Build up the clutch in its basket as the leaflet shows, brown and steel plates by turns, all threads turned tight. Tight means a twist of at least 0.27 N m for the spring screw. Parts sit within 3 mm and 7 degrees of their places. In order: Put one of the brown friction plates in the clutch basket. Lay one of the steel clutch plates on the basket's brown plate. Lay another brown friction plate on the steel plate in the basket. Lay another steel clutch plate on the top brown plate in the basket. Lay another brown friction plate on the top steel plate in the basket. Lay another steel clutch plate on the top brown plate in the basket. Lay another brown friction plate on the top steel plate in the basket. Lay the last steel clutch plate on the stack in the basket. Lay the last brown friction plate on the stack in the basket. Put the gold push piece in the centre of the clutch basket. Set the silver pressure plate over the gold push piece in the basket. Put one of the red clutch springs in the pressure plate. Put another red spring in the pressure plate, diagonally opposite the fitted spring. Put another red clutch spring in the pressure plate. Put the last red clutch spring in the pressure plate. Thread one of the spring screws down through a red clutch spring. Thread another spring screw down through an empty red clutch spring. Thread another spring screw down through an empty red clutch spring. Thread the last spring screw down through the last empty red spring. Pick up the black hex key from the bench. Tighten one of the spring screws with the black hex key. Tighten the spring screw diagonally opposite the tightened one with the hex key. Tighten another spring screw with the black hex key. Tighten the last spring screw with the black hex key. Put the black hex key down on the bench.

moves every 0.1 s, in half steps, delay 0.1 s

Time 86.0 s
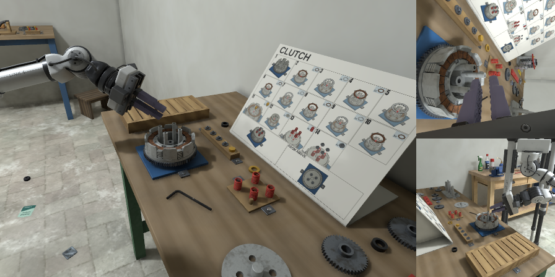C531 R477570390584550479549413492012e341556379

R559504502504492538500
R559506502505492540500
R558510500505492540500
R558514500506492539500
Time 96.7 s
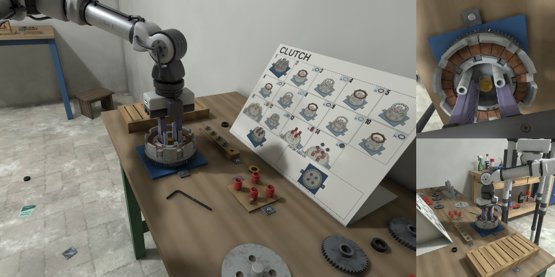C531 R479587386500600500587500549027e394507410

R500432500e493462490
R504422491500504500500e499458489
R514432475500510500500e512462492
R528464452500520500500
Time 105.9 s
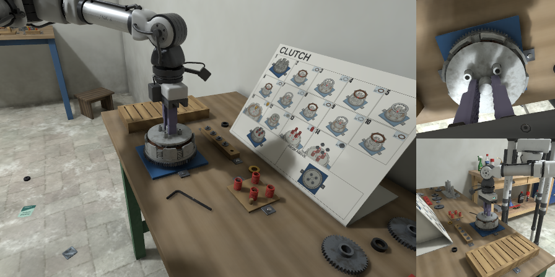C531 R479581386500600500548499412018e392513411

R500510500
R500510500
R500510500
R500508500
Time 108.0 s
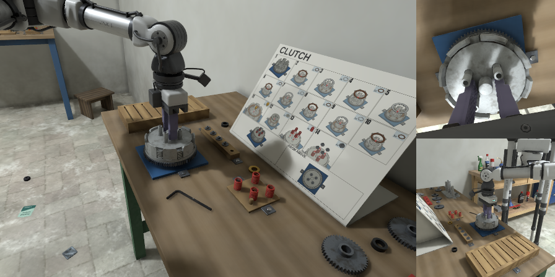C531 R479584386500600500548500412026e392514411

R500478500
R502456499
R506438495500498500500
R524446481500494500500
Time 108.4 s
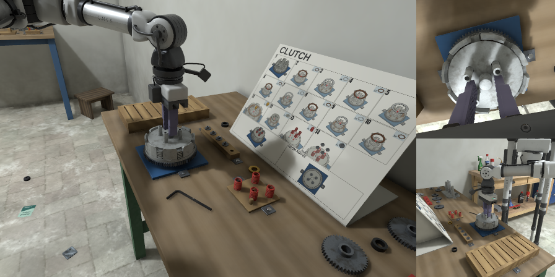C531 R479578386500600500548500413026e392511411

R545470466500488500500e556476501
R565500451500482500500
R576518446501480502500
R579530440500478500500
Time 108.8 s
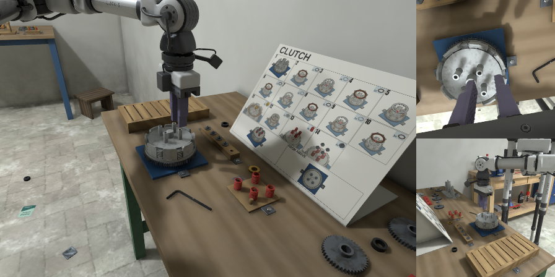C531 R489573378500600500556500417026e406508411

R582534441500478500500e603510491
R580538441500478500500
R578538442500480500500
R578540442502480499500
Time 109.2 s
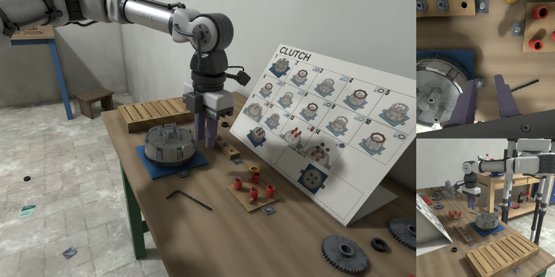C531 R505580366499600500568500427026e427512408

R575540444502480499500e594520468
R563536452499482498500e577516470
R547528465499486498500e554514477
R527516482e529512487
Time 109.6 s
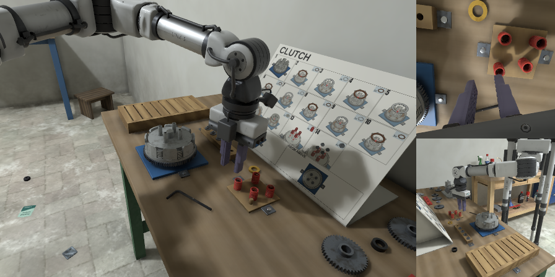C531 R519588356499600500577500436026e443515403

hold
hold
hold
hold
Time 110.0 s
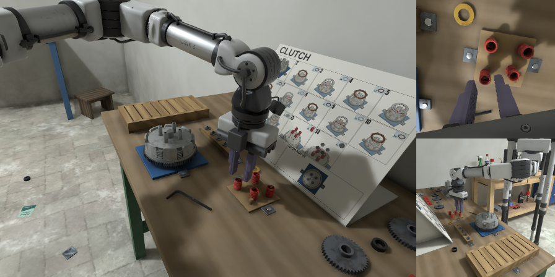C531 R521589354500600500578500438026e444516402

R500506500
R500514500
R498522501
R500526500
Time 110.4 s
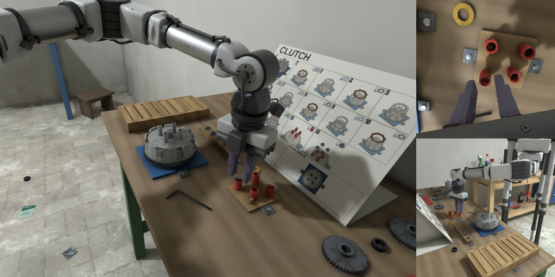C531 R521592354500600500578500438026e444518402

R499524498
R499520498
hold
hold
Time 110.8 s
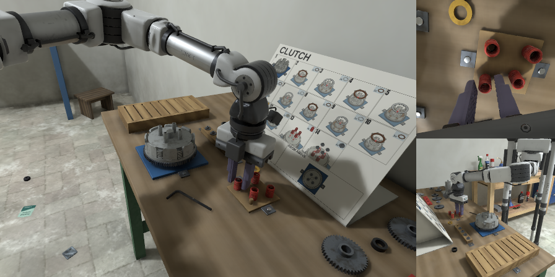C531 R521596354500600500578500438026e445520402

R500500500
hold
hold
R500500500500500500474
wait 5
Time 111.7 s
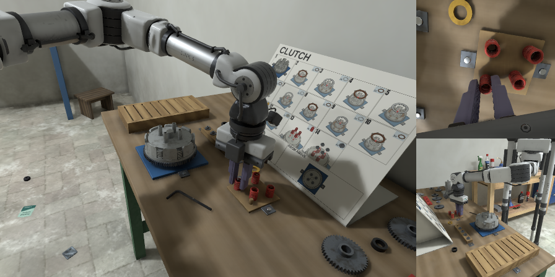C531 R521596354500600500578500438017e445520402

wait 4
R500494500
R500482500
R491462509500496500500
R478440522500492500500e468460512
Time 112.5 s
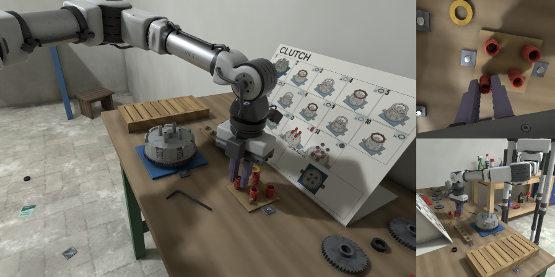C531 R520592355500600500579500438017e444518403

R457430540500488500500
R439434556500484500500
R427444568501480502500
R420450576501478502500e394466525
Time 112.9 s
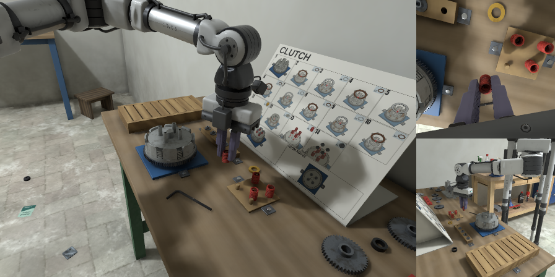C531 R509579365500600500585500447017e429510408

R417460576501476502500e393470518
R415466576500476500500e390478513
R416476578498476501500e392488508
R415486581498476501500e393490500
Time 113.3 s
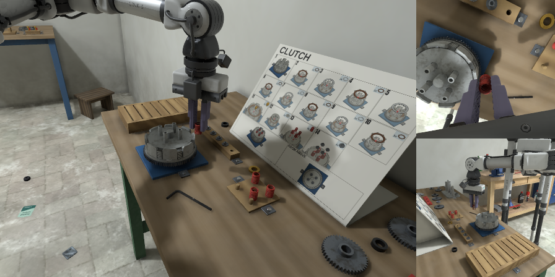C531 R493572381500600500592500462017e407506410

R425500569501478502500
R445510550501484502500
R470514529501492502500
R489512514500496500500
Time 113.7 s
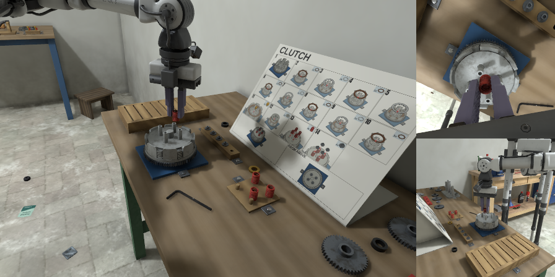C531 R481573391500600500596500473017e392506410

R497506504
hold
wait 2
R500502500
R500504500
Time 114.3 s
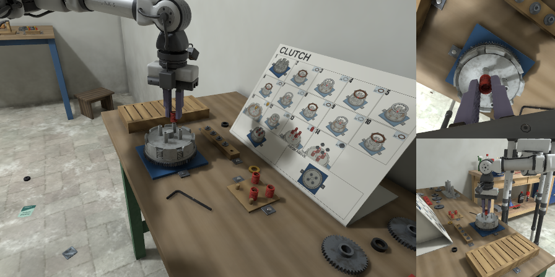C531 R481574392500600500596500473017e392507410

R500508500
R500508500
R500510500
R500510500
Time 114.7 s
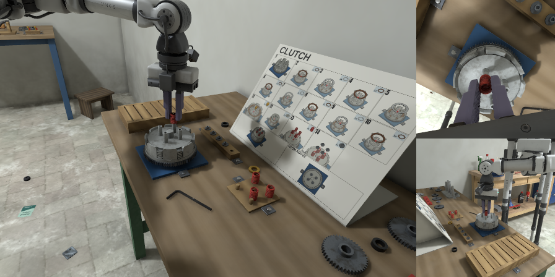C531 R481575392500600500596500473017e392508410

R500510500
R501510502502500499500
R501512502
R500512500
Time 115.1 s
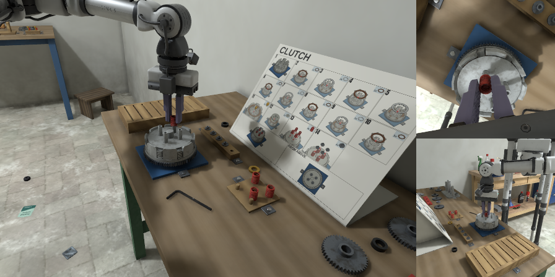C531 R481577392500600501596500473017e392509410

R500512500
R500510500
R500510500
R500510500
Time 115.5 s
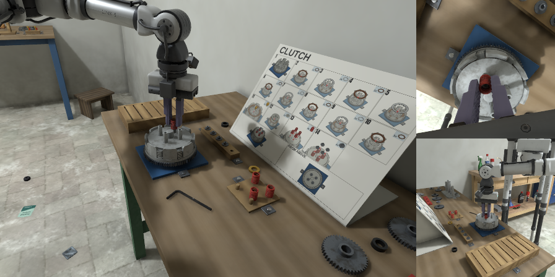C531 R481580392500600501596500473017e392510411

R500512500
R500510500e500500500
R500508500e500498500
Re500498500
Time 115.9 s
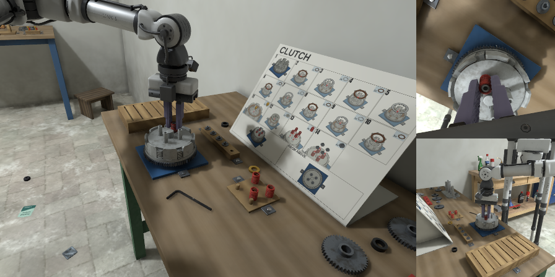C531 R481582392500600501596500473017e392510411

hold
hold
R500500500500500500510
R500500500500500500509
hold
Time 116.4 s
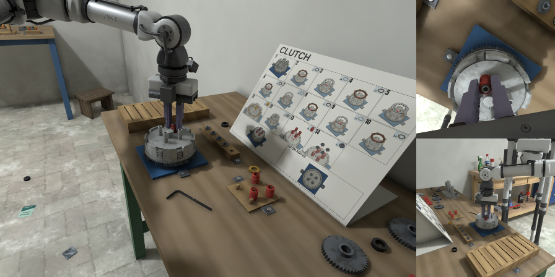C531 R481582392500600501596500473019e392510411

hold
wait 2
R500498500
R500490500
R502476499
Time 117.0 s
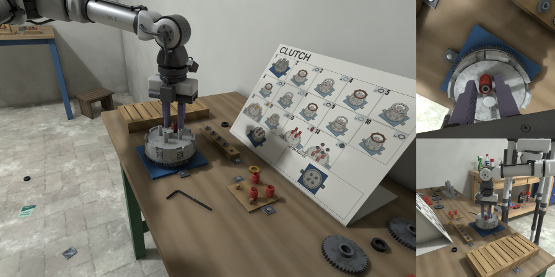C531 R481581392500600501596500473026e392510411

R508458494
R521448487
R545466473e547480501
R569494459e580492502
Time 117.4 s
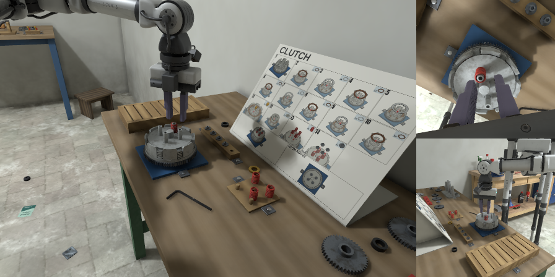C531 R485573390500600501596500473026e396506410

R586518448e599504501
R591526445e606514498
R590530443e606516491
R590532443e605518485
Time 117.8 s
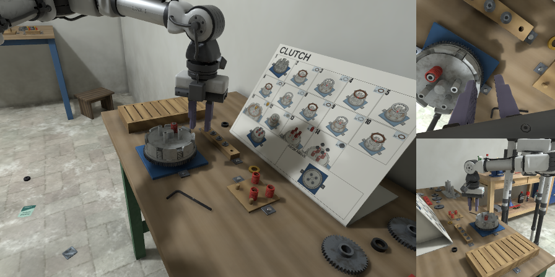C531 R502577379500600501596500473026e417508410

R591534445e604524479
R591534445e603526473
R591534445e602528466
R587536447e593524462
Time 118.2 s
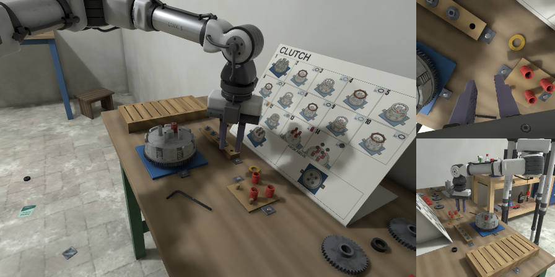C531 R520584368500600501596500473026e438513405

R571530455
R551524468
R528510484
hold
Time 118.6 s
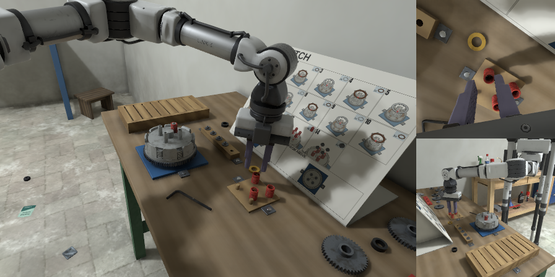C531 R531589360500600501596500473026e450517399

hold
R500500500
hold
R500504500
R500510500
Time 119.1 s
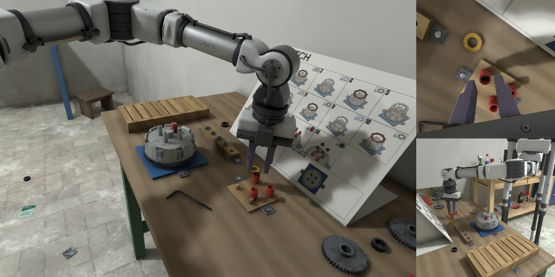C531 R532589360500600501596500473026e450517399

R500518500498502501500
R500526500
R500528500
R500524500
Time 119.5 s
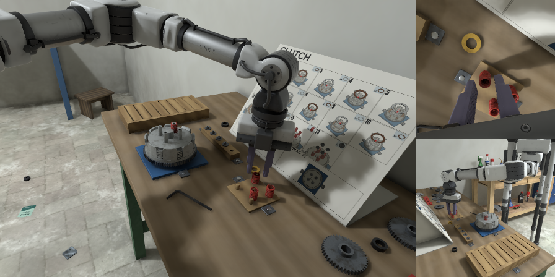C531 R532593360500600500596500472026e450520399

R500514500
R498508501
hold
R500500500
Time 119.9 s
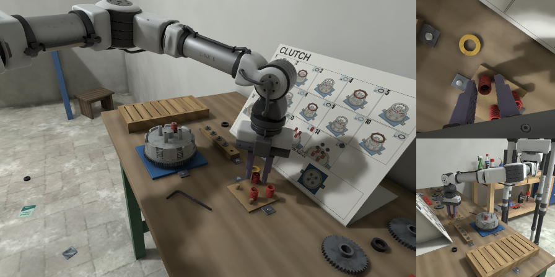C531 R532596360500600500596500472026e450521399

hold
hold
hold
R500500500500500500474
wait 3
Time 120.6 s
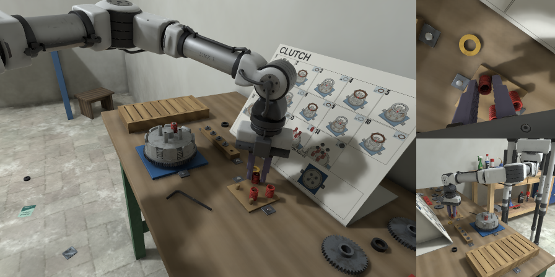C531 R532596360500600500596500472017e450521399

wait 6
R500494500e500492500
R500484500e500486500
R492468502e489478505
R477450507e477472512
